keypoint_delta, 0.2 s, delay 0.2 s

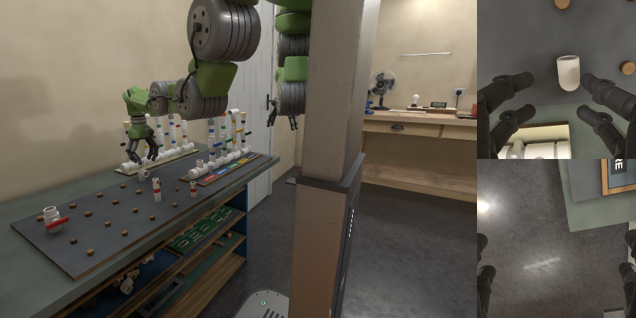R 223 233 1256, 0 100 0, -74 0 67, 126, tips 18 -74 147, 18 74 147, -18 74 147, -18 -74 147. L -403 314 976, 1 100 -1, -65 0 -76, 43, tips 18 30 147, 18 -29 146, -18 -29 146, -18 30 147. Base. Camera 417, 0 31 95, 100 2 0

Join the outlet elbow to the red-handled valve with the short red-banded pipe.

R501500500i500500500m500500500 L474507496501500494493500512t500500500i500500500m500500500r500499500 B500500500
